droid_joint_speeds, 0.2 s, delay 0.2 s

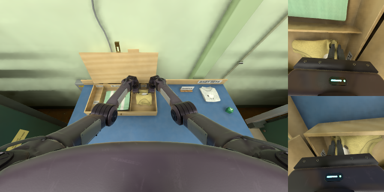R joints 43 -9 -11 26 -13 -55 -63, 653 -49 43, 21 16 -96, -98 5 -21, 7. L joints 42 -9 -7 28 -10 -56 -70, 653 53 43, 21 -18 -96, 98 2 21, 8. Torso joints 888. Base. Head 0 57. Camera 127 0 786, 54 0 -84, 0 -100 0

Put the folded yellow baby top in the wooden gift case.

[-0.04, 0.01, -0.01, 0.09, -0.02, -0.04, 0.02, 0.96, -0.03, 0.01, 0.00, 0.06, -0.01, -0.02, 0.01, 0.93, 0.000, 0.000, 0.000, 0.00, 0.00, 0.00]
